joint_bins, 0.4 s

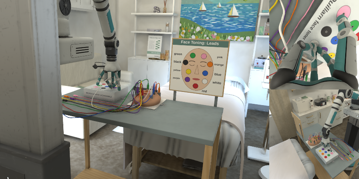R joints -9 58 88 0 34 24, 633 89 85, 0 0 -100, 97 -26 0, 6, tips 0 -11 145, 91 -30 145, 7 10 145, -6 9 145, -91 -30 144. Torso joints 877. Base. Camera -589 -612 430, 88 40 -25, 41 -91 3

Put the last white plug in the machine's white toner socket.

128 127 128 128 129 128 17 127 117 134 128 128 128 135 138 135 122 137 133 128 128 128 128 128 128 128
